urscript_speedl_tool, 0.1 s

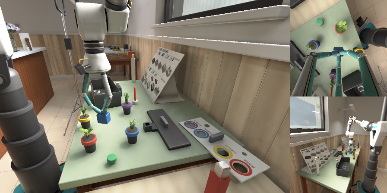R -151 259 447, 0 100 0, -74 0 68, 6, tips 0 -9 198, 8 5 200, -8 5 199. Base. Camera 362, 0 41 91, 100 -1 0

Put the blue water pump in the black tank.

speedl(in_tool([-0.005, 0.003, -0.249, 0.00, -0.01, -0.80]), a=5)
rq_move(223)
set_thumb([0.000, 0.000, 0.000])
set_index([0.000, 0.000, 0.000])
set_middle([0.000, 0.000, 0.000])
set_base([0.000, 0.000, 0.00])
